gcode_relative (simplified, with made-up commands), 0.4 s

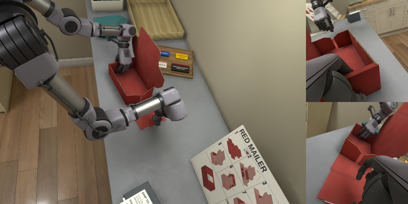R 455 -291 55, -13 3 -99, 27 96 0, 29, tips 16 16 108, 24 77 109, 5 44 74, -11 40 66, -27 38 60. L 462 86 19, -33 6 -94, 11 99 3, 4, tips 16 -32 124, 21 -51 125, 5 -51 123, -11 -51 118, -29 -50 110. Base. Camera 27 -720 986, 41 44 -80, 83 -55 12

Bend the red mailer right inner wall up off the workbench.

T1 G91 G1 X0.9 Y-6.1 Z-28.4 A1.0 B-7.2 C9.5 S29.1
T2 G91 G1 X0.0 Y0.0 Z0.0 A0.0 B0.0 C0.0 S0.0
